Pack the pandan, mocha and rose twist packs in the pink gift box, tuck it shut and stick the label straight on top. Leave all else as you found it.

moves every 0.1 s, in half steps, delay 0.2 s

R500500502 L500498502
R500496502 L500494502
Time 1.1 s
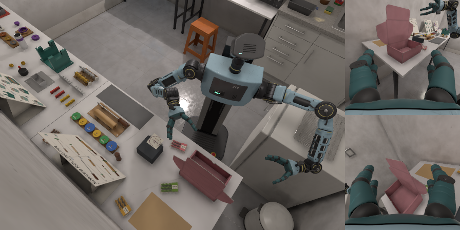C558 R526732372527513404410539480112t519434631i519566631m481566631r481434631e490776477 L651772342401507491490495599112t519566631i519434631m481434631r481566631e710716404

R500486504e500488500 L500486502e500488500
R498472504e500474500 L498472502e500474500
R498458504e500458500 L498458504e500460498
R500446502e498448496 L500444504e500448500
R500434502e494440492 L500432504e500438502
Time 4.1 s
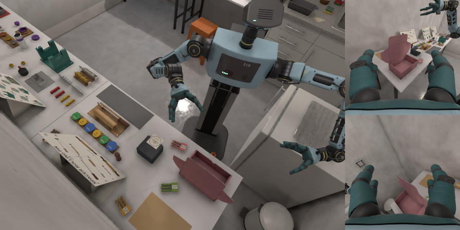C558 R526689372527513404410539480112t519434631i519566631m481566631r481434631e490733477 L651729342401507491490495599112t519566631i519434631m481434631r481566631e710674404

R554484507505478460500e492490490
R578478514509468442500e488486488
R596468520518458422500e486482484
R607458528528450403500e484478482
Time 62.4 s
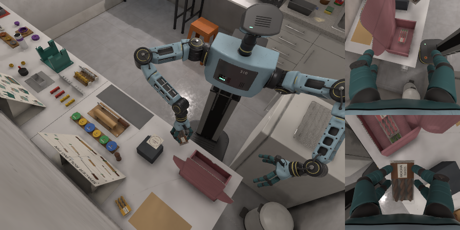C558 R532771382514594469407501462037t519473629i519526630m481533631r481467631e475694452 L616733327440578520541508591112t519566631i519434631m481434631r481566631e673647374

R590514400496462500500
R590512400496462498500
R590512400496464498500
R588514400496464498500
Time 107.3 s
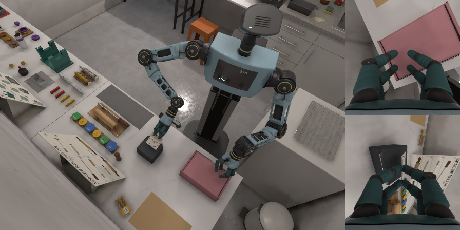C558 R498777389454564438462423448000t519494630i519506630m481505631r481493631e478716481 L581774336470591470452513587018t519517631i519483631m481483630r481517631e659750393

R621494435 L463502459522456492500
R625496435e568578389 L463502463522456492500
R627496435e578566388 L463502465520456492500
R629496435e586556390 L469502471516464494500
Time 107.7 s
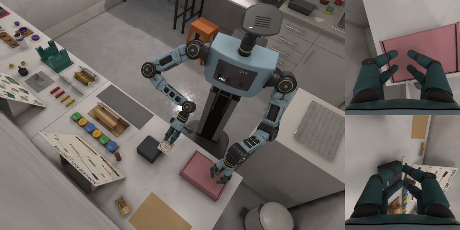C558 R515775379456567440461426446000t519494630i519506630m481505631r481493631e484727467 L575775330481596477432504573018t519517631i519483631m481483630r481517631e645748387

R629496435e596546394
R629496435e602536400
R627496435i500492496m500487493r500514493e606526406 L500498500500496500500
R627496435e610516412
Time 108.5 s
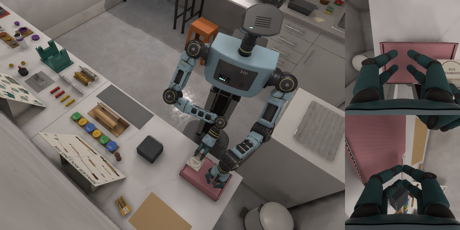C558 R556774357455567441461426446000t519494630i519506630m481505631r481493631e516741434 L571775325488598483419500559018t519517631i519483631m481483630r481517631e633743383

R567496469
hold
R508500498
hold
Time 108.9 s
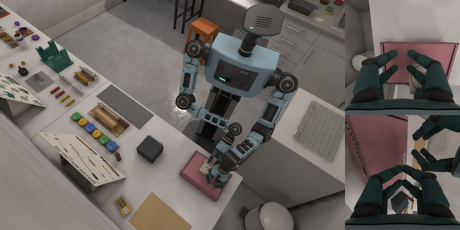C558 R571774349455567441461426446000t519494630i519506630m481505631r481493631e533739425 L571775325488598483419500559018t519517631i519483631m481483630r481517631e633743383

hold
R498522500 L490510514
R498544498 L479520528502500498500
R496558496498500500500 L469528537
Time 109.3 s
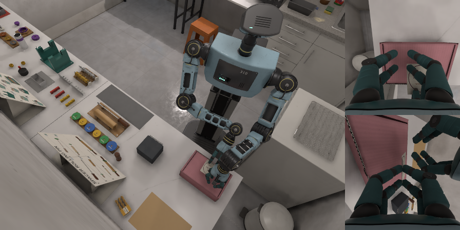C558 R573774349456567440461426446000t519494630i519506630m481505631r481493631e534739425 L571775325488598483419500559018t519517631i519483631m481483630r481517631e633743383

R494558496 L465530541504500498500
R496548498 L465530543504500498500e490500506
R496538500 L467530541e496496496
R498528500 L477532530e506494490
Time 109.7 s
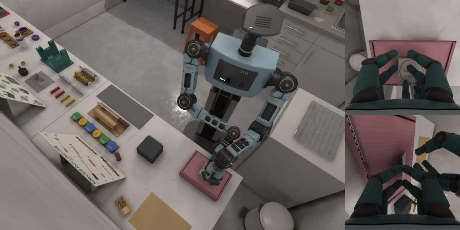C558 R572783348456567440461425446000t519494630i519506630m481505631r481493631e535740427 L566780330489598485419500559018t519517631i519483631m481483630r481517631e631744385

R498524500 L490536518e506498492
R498516500 L498538508
L500538504
L500534504
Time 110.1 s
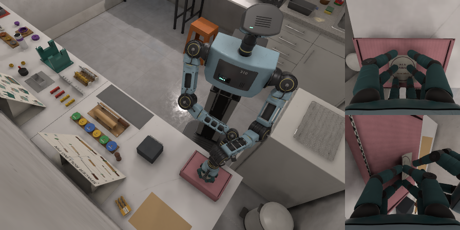C558 R572788347456566440461425446000t519494630i519506630m481505631r481493631e536741427 L563786335490598485419500559018t519517631i519483631m481483630r481517631e631744385

L500528502500500500500
L500520502m500500501
hold
hold
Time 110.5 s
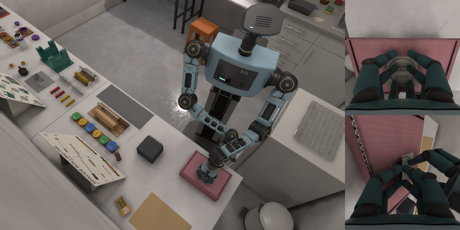C558 R572789347456566440461425446000t519494630i519506630m481505631r481493631e536741428 L562789335489598486419500559018t519517631i519483631m481482630r481517630e631744385

Lm500501502
Lr500501502
hold
Rt500503499i500496499m500493497r500508497 L500520502502500500500
R498496500t500499500i500499500m500501500r500501500 L500520502504500498500e500496494
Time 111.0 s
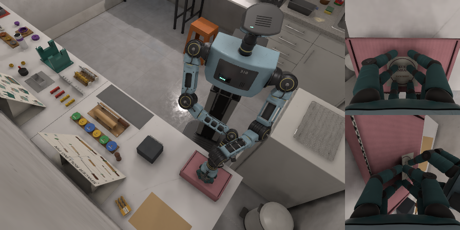C558 R572789347456566440461425446000t519494630i519506630m481505631r481493631e537741428 L562789335490599486419500559018t519517631i519483631m481483630r481517630e630743385

R498494498t500498500i500502500m500502500r500498500 L500522502506500496500m500501502e498492488
R496494496t500496500i500504500m500504500r500496500 L500522502508500494500e496488484
R496492496t500494500i500507500m500509500r500492500 Le496490488
R496494496t500492500m500508500r500492499 L502522502504500498500
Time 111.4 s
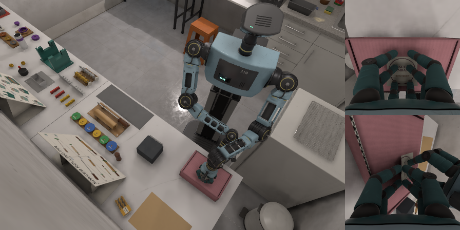C558 R571788347456566440461425446000t519492630i519507630m481507631r481492632e536741427 L562789335492599489419500559018t519517631i519483631m481483631r481516631e630742384

R496494498t500493501m500505500r500493499 L502520504
Rt500494501 L502520504
R498498500500494500500i500501501
R500500502500484500500t500501499i500497499m500496498r500505498
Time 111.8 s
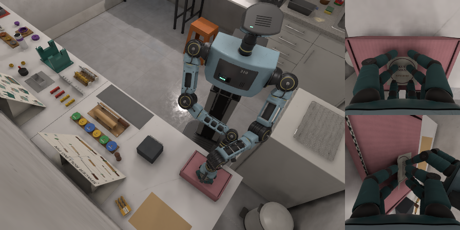C558 R571787347456567440461425446013t519484630i519513631m481514631r481483631e536741427 L562790335495599491419501559018t519517631i519483631m481483631r481517631e629740381

R502500504500472500500t500506498i500492497m500491496r500510497
R502498506500466500500t500510497i500487495m500486495r500514496 Lr500502501
R504498508500464500500t500509497i500490496m500489496r500510497e444496509
R504496510500464500500t500508497i500493497r500507498
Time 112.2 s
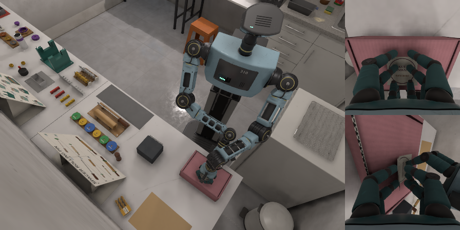C558 R571788346462567436466425443009t519485630i519509629m481509629r481488629e533741428 L562790335495599492419501559018t519517631i519483631m481483631r481517631e629740381

R506496510500462498500t500504499i500499501m500497500r500503500
R506494510500462498500t500502499i500503502m500499500r500500501 Lr500502502
R506496510500462498500t500500499i500504502m500501500r500498501
R506496512500464498500t499500499i500505501m500501500 L500520500
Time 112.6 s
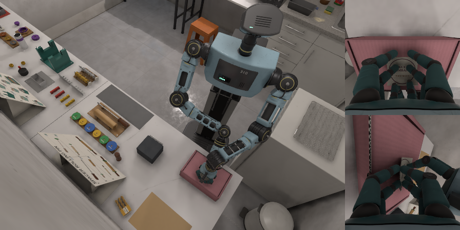C558 R571788347475566429478425437000t519488630i519503628m481506629r481490629e524741430 L562790335495600492419501559018t519517631i519483631m481484631r481516631e629740381

R508498514502470498500t499500500i500504502m500502501r500499501 Lr500503502
R504498514500478500500t500498501i500508502m500508502r500497501 L502520498m500499501
R502500512i500507502m500508502 Lr500504501
R502500514500494500500r500499500 L502520496
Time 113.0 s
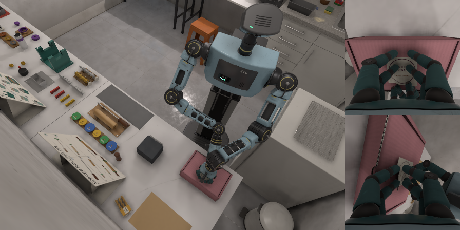C558 R572787349489567426490425434005t518487630i519508630m481507629r481486631e517740432 L562790335495600492420501559018t519517631i519483631m481484631r481516631e629740381

R502500514
R502498516r500501499
R502498518 Lm500497502r500503502
R502498520r500502498 Lm500496502
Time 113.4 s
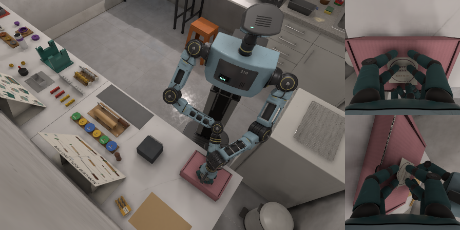C558 R573788350492566426493425434012t519486631i519514631m481514631r481484632e514739433 L562790335494600492419500559018t519517631i519483631m481485631r481517631e629740381

R501496524 Lm500495502
R501496526r500502497
R501494528r500501499 Lm500494502
R501496526
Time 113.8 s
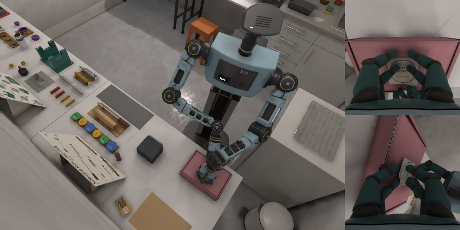C558 R573788352493566426493425434012t519486631i519514631m481514631r481485632e513740434 L562790334494600493419500559018t519517631i519483631m481486630r481517631e629740381

R507490530e492500506 L502508500m500494503
R515480534 L502488502
R517476530 L504478504m500494503
R516482522 Lm500494502r500504502
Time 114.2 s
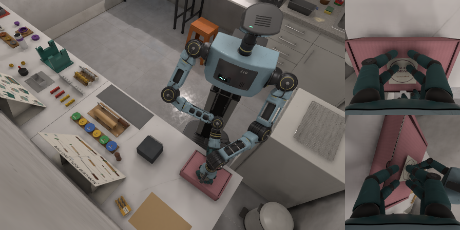C558 R574786358492566426492425434012t519486631i519514631m481514631r481486631e512740436 L562790334494600492419500559018t519517631i519483631m481485631r481516631e628740381

Lm500500499r500499499
Lm500503498
Lr500497498
hold
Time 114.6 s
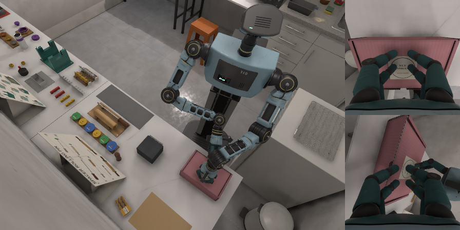C558 R576783361492567426492425434012t519486631i519514631m481514631r481486631e512741437 L562787335494599491419500559018t519517631i519483631m481480632r481519632e630741381

hold
L500498502m500501500
R500484510t500487500i500513500m500513500r500487500 L502498514504500498500
R499458528t500476500i500524500m500524500r500476500 L505500534510498492500
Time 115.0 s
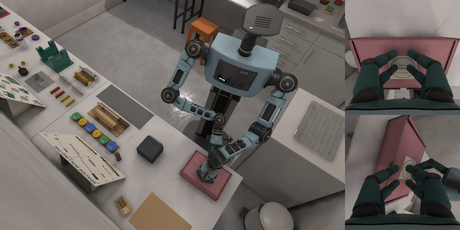C558 R576783361492567426492425434012t519486631i519514631m481514631r481486631e512741436 L562787335494599491419500559018t519517631i519483631m481482631r481517631e630741381

R485442544 L505506542512498490500
R461438557e447482525 L505516532
R437444563r500494500e429474541 L504522518
R421450566e419468552 L502524508
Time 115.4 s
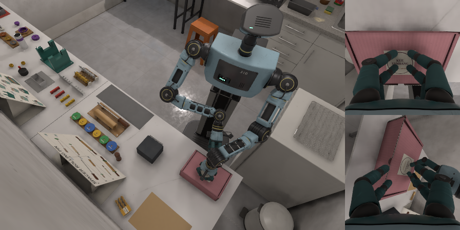C558 R574777365492567426492425434054t519464631i519534631m481534631r481466631e510740438 L563788339497600496419500559018t519517631i519483631m481483631r481517631e629741382

R431462557e431470551 L500520504
R455476537
hold
hold
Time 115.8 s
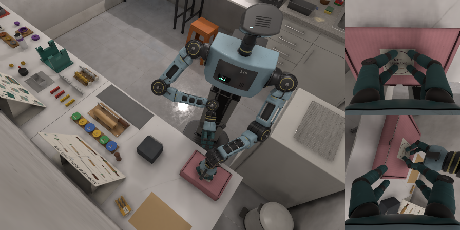C558 R563769375493566426492425434060t519462631i519538631m481538631r481462631e498736445 L563790340498600497419500558018t519517631i519483631m481483631r481517631e629742383

L502502500r500501501
L502488500
L510480502
R500498502 L524478507
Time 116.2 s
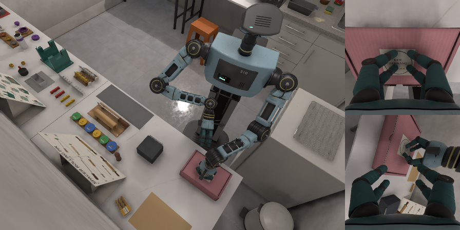C558 R562769376492567426492425434060t519462631i519538631m481538631r481462631e496734447 L563790340498600497419500559018t519517631i519483631m481483631r481517631e628741383

L530488509
L526506509
L514520504
L506524500
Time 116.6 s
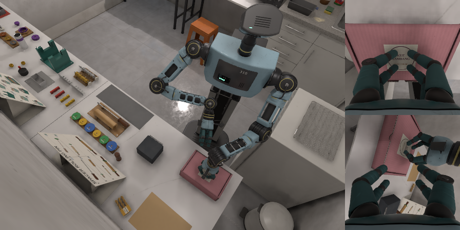C558 R561768376492567426492425434060t519462631i519538631m481538631r481462631e496734447 L566788341498600497419500559018t519517631i519483631m481483631r481517631e631743383

L502520500
hold
hold
L502510502
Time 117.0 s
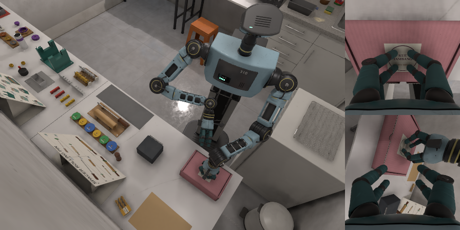C558 R561768376492567426492425434060t519462631i519538631m481538631r481462631e496734447 L567790341498600497419500559018t519517631i519483631m481483631r481517631e632743384

L502502502
L502488502
L510480504
L524478507
L530488509
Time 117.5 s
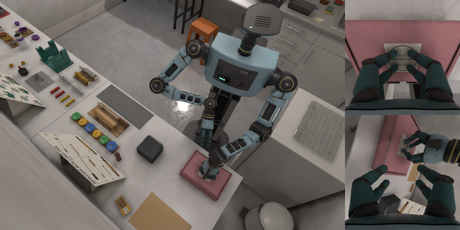C558 R561769376492567426492425434060t519462631i519538631m481538631r481462631e496734447 L567790341498600497419500559018t519517631i519483631m481483631r481517631e632743384

L524506507
R502500502 L514518504
L504524502
L502520502
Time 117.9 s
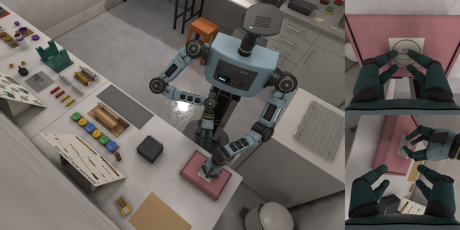C558 R561768376492567426492425434060t519462631i519538631m481538631r481462631e496734447 L571788342498600497419500558018t519517631i519483631m481483631r481517631e636745385

hold
hold
hold
hold
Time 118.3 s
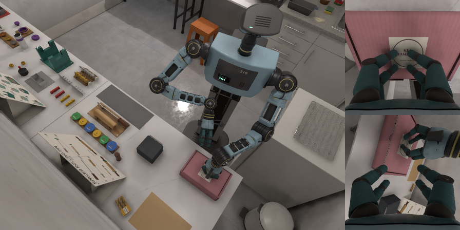C558 R561768376492567426492425434060t519462631i519538631m481538631r481462631e496734447 L571790342498600497419500559018t519517631i519483631m481483631r481517631e636745385

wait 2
L504480502t500507500i500494500m500494500r500507500e506496492
L510454502498500502500t500521500i500482501m500479500r500521500e514496490
L538430507490500508500t500524499i500480500m500476499r500524499e546506497
L572426514484500514500t500514500i500485500m500484500r500515500
